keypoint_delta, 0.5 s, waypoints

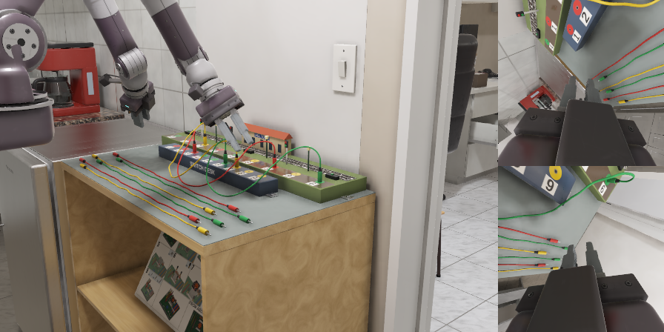R -18 266 1146, 51 79 -33, 84 -55 -1, 21. L -309 271 1476, -6 75 66, -45 57 -69, 21. Base. Camera 408, 0 27 96, 100 1 0

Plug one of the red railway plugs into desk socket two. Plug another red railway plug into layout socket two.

R472547511488468434488499477 L482551566402466486426503483 B500500500
